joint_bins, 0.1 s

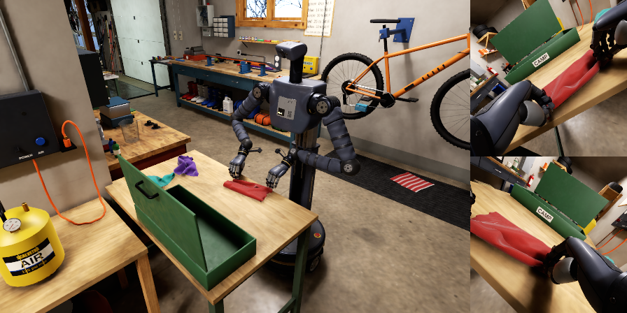R joints 2 47 -56 122 -26 -43 73, 398 -112 30, 33 21 -92, 89 26 38, 0, tips 15 46 121, 21 57 125, 4 57 124, -13 56 122, -29 57 110. L joints 8 39 -78 128 -39 -77 87, 327 78 34, 31 -11 -95, -95 0 -31, 0, tips 15 -49 121, 21 -57 125, 4 -54 124, -13 -55 122, -28 -56 109. Torso joints 765. Base. Camera 1371 953 926, -59 -66 -46, -74 68 -2

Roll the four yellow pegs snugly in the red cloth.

128 128 128 128 128 128 128 74 128 126 128 128 130 128 128 129 128 128 130 128 127 130 128 128 128 128 128 128 128 128 68 128 130 129 128 126 128 128 127 128 128 128 128 128 128 128 128 128 128 128
